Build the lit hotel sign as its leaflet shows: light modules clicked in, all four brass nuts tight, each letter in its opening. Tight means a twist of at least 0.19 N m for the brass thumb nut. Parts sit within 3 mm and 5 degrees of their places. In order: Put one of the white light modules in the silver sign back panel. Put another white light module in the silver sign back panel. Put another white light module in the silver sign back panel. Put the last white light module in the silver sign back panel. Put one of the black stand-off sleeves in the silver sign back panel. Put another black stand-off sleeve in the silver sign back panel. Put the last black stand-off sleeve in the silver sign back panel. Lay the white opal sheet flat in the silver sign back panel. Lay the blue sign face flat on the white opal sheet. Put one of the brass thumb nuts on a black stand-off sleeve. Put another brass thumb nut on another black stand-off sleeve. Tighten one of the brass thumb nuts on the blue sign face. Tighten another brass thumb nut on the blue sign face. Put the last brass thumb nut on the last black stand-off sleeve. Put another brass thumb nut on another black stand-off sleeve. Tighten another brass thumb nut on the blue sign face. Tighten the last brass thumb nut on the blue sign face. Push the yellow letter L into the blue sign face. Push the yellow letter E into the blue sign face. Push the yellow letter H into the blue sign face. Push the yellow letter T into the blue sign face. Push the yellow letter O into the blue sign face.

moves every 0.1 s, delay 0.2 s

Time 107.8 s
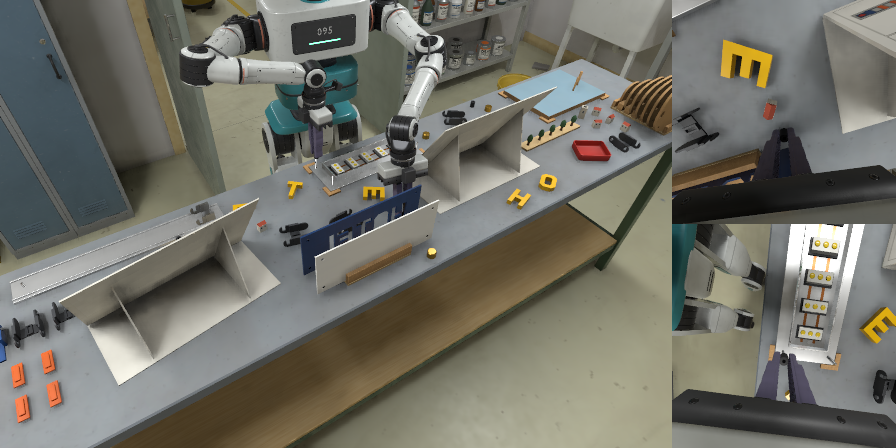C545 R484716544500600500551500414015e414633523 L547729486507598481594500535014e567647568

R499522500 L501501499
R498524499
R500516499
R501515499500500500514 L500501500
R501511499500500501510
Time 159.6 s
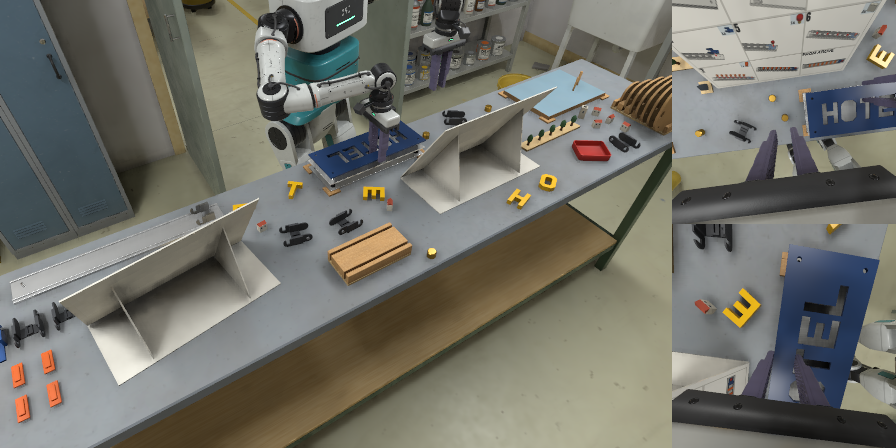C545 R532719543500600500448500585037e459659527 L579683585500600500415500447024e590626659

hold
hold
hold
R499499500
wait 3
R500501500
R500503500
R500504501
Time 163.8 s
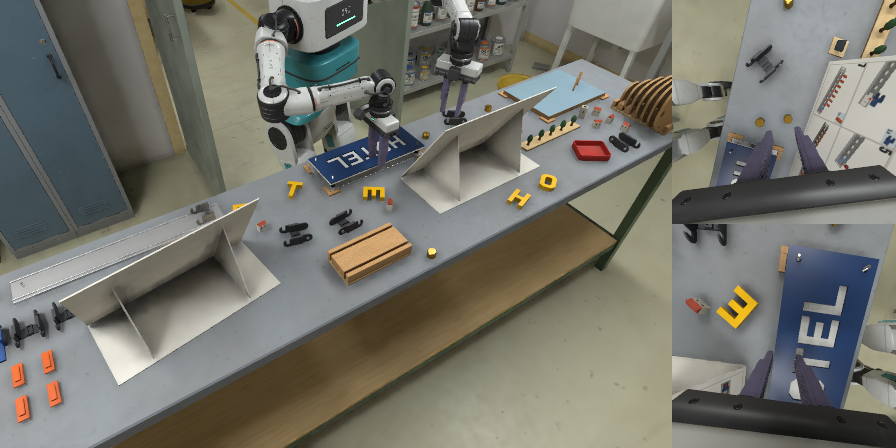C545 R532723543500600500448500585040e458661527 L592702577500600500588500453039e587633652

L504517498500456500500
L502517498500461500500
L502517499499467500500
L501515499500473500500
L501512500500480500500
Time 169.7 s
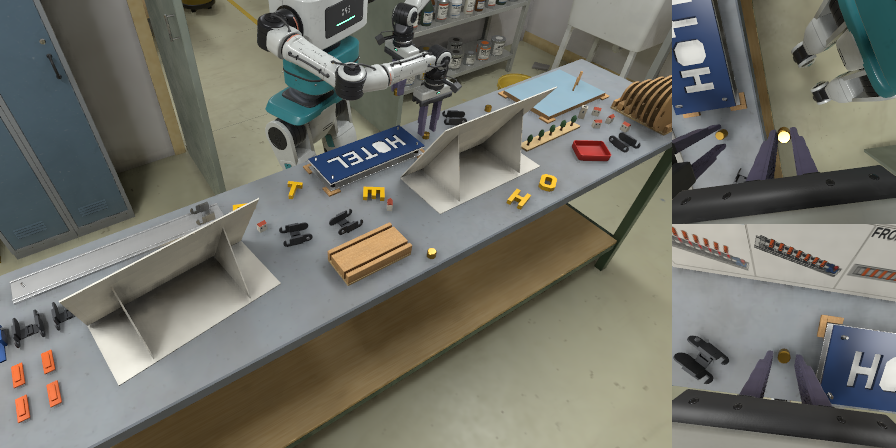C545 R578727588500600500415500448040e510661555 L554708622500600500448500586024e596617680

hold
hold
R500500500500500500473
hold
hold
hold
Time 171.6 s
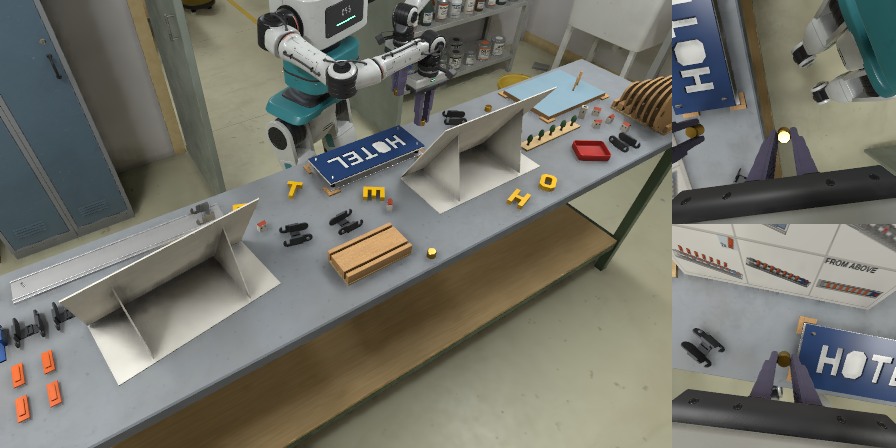C545 R568712580501600500418500443024e502655545 L554708622500600500448500586024e596617680

R451493461500490501500 L499498478
R451495461500490501500 L498496467
R451496460500490502500 L498495457
R451497460500489502500 L498496449
R451498461500489501500e443495493 L498499445
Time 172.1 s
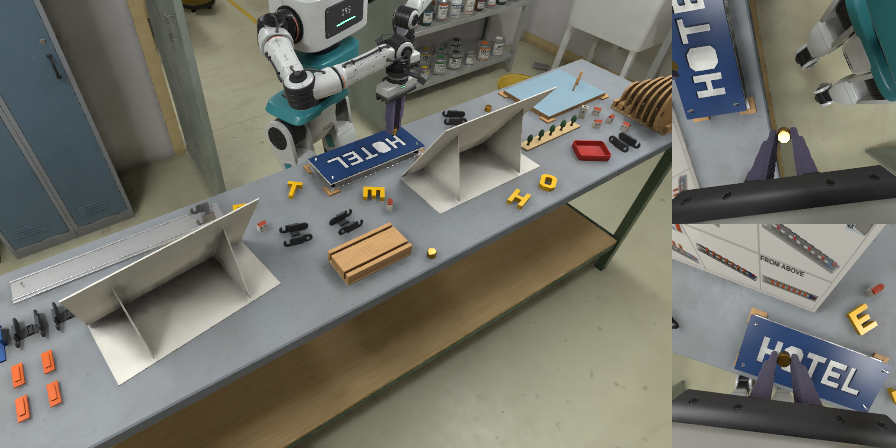C545 R542706559501600500428501430024e474653529 L554707613500600500448500586024e593618673

R451500461500490500500e442493498 L498508451
R452501461500491500500 L499517463
R452503461500492501500 L500522480
R454506463500493501500 L501520493499499499500
R461510468500494501500 L501512499
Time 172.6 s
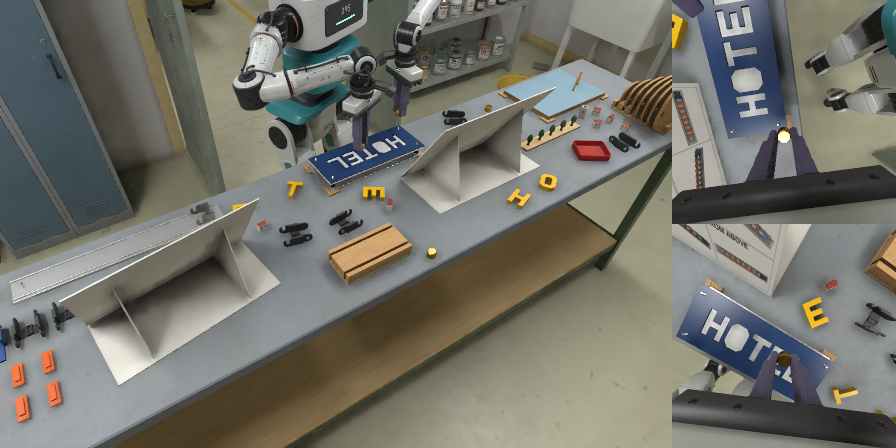C545 R516706537501600500443501418024e442651526 L552710588500600501448499586024e585623653

R469514475499495500500 L500504500
R482518485499497500500
R493519495
R499512499
hold
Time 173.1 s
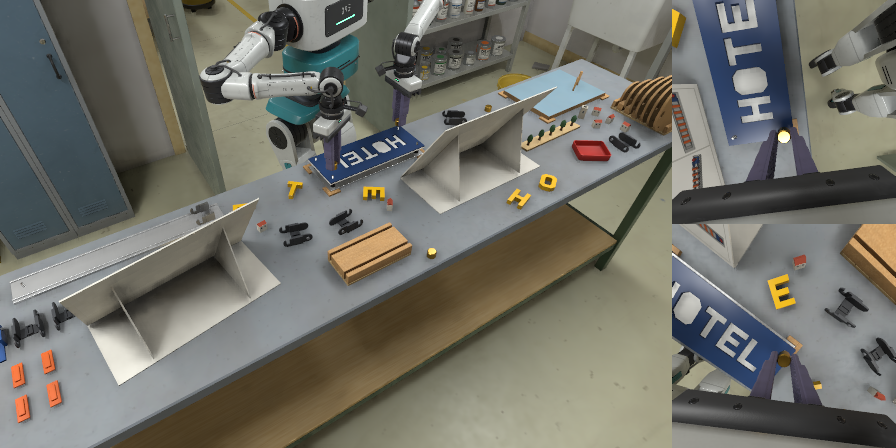C545 R497712522501600500452500412024e422649531 L552715586500600500448500585024e584626650

hold
R501504501 L500504501
R501508501 L500508501
R501509500 L500509501
R501507499 L500507500
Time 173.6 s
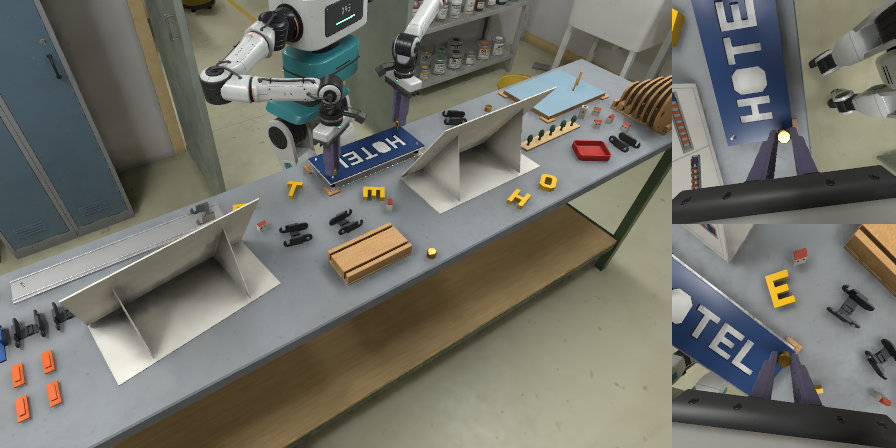C545 R497716522500600500452500412024e422650531 L553717586500600500448500585024e584626650

R500504500 L500504500
hold
hold
hold
R500502500 L500502500
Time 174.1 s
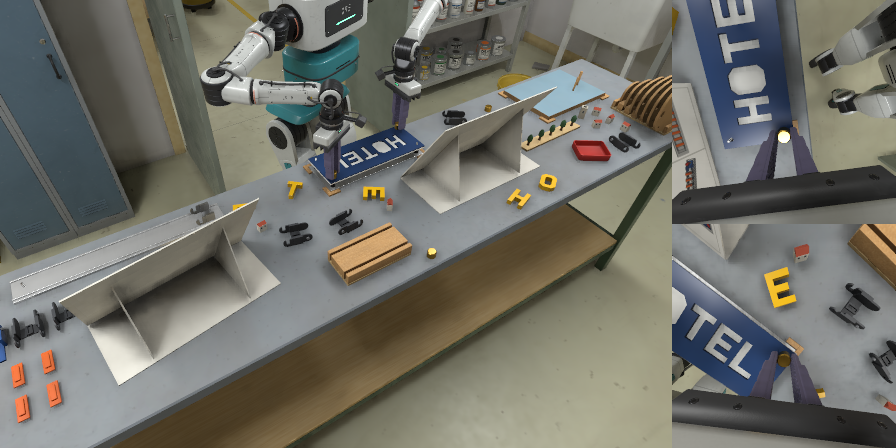C545 R497719522500600500452500412024e422651531 L553719586500600500448500585024e584628650

R500504500500504500500 L500504500500504500500
R500503500500523500500 L500503500500524500500
R500502500500545500500 L500502501500545500500
R500502500500555500500 L500502501500555500500
R500502500500557500500 L500502501501557500500
R500502500500557500500 L500502501501557500500
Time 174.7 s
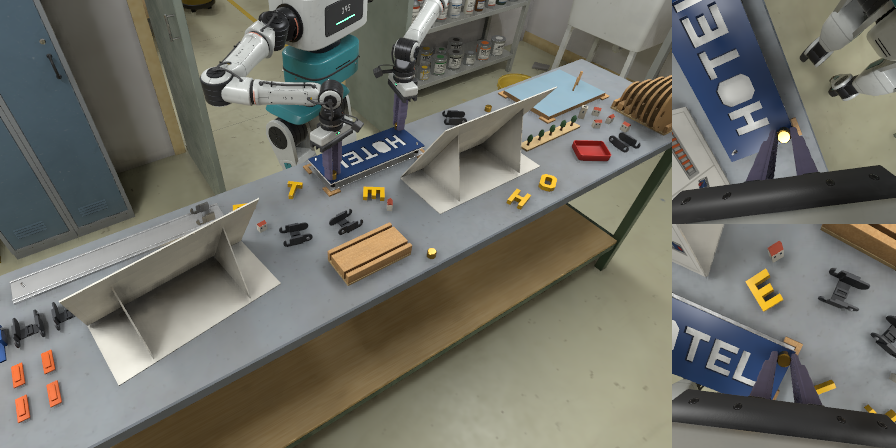C545 R497720522500600500425500433024e422651531 L552720586500600500479500598024e585629650

R500502500500558500500 L500502501500557500500
R500502500500558500500 L500502501500557500500
R500502500500557500500e499499500 L500502501501557500500
R500502500500557500500 L500502501501557500500
R500502500500558500500 L501502501500557500500
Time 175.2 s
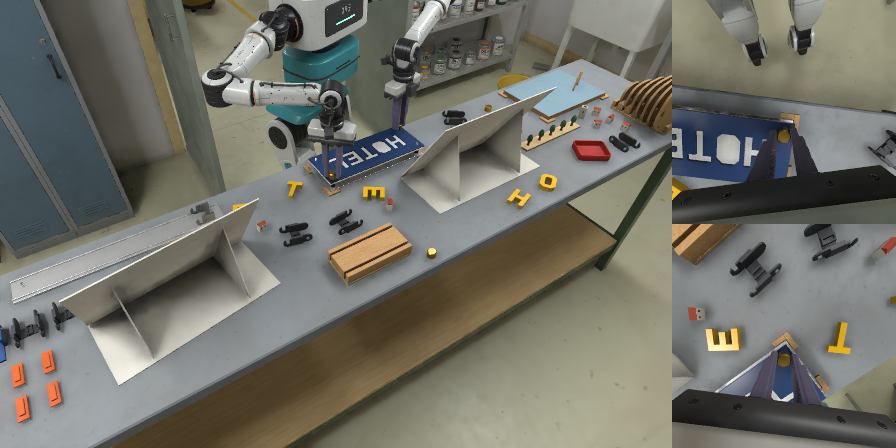C545 R497720522500600500406500533024e422652531 L552720586500600499575500566024e586633651

R500502500500558500500 L501502501500557500500
R500502500500558500500 L501502501501557500500
R500502500500557500500 L501502501501557500500
R500502501500557500500e499497500 L501502501500557499500e500502500
R500502501500558500500 L501502501500557499500
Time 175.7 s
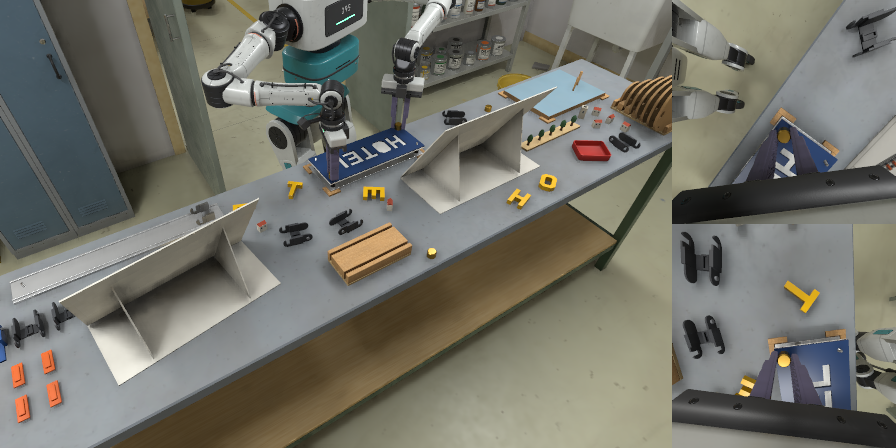C545 R497720522500600500484500599024e423652531 L552720586500600500594500467024e587637651

R500502501500558500500 L501502501500557500500
R500502501500557500500 L501502501500557500500
R500502501500557500500 L501502501500557499500
R500502501500557500500 L501502501500557499500
R500502501500557500500 L501502501500558500500
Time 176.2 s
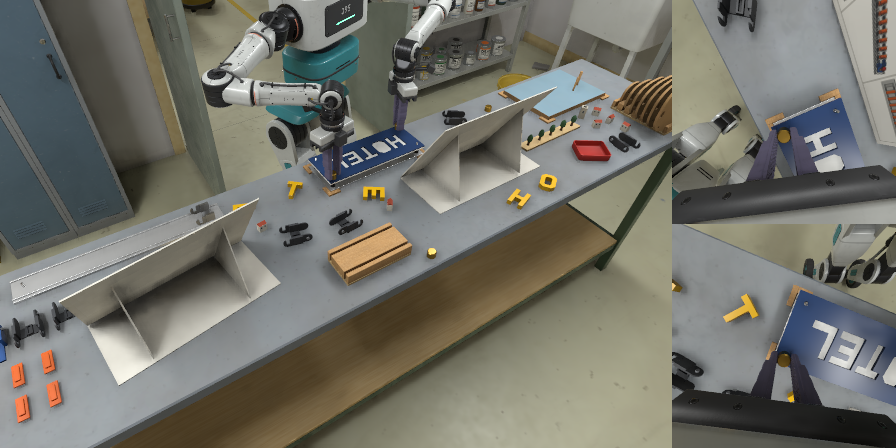C545 R497720521500600500578500562024e423652531 L552720586499600500517500402024e588638651

R500502501500558500500 L501502501500558500500
R500502501500558500500 L501503501500557500500e500500500
R500502501500557500500e499498500 L501503501500557500500
R500502501500557499500 L501503501500557499500
R500502501500558499500 L501503501500557499500
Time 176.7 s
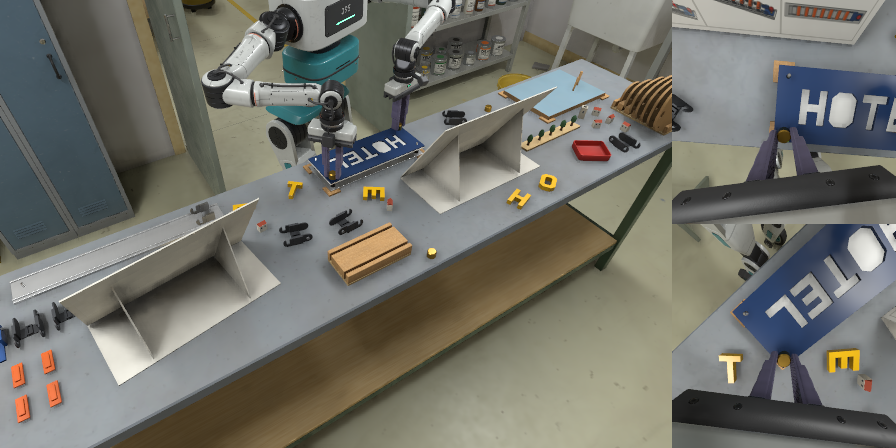C545 R497720521500600500592500461024e423653531 L552720586500600500422499437024e588640652

R500502501500554500500 L501503501501553500500
R500502501501533500500 L501503501501533500500
R500502501501512500500 L501502501500512500500
hold
hold
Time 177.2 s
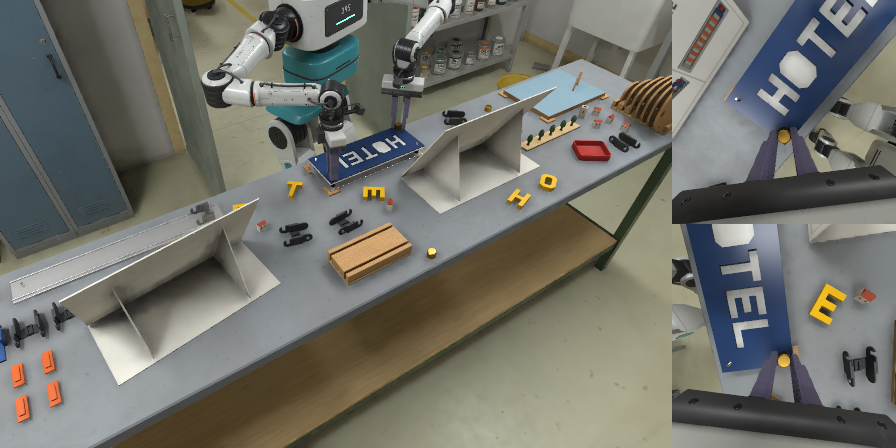C545 R497720521500600500525500403024e422652531 L552720586500600500403500523024e588641652

R500500500500500500500 L500500500
hold
hold
hold
R500500500500500500514 L500500500500500500514
R500500500500500500509 L500500500500500500509
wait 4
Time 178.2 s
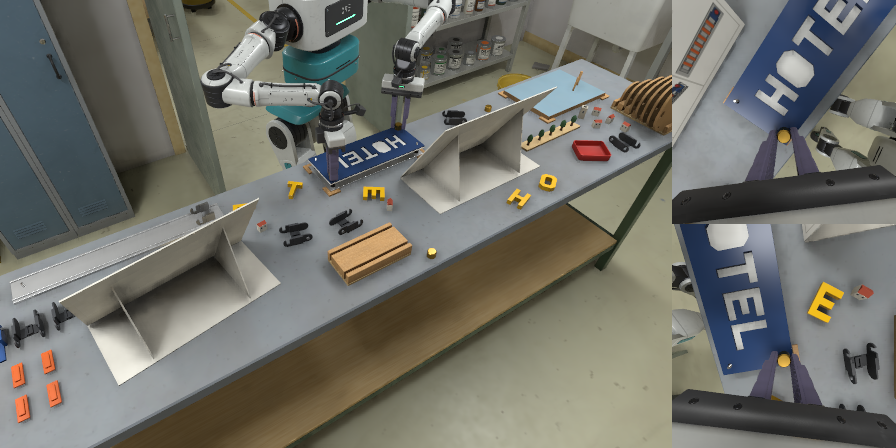C545 R497720522500600500523500403030e422652531 L552720586500600500403500525036e588641652

R500500500500498500500 L500500500500499500500
R501501500500480500500 L500501500500480500500
R501502501500457500500 L501502501501456500500
R500502501500444500500 L501502501501444500500
R500501500500440500500 L500501500500441500500
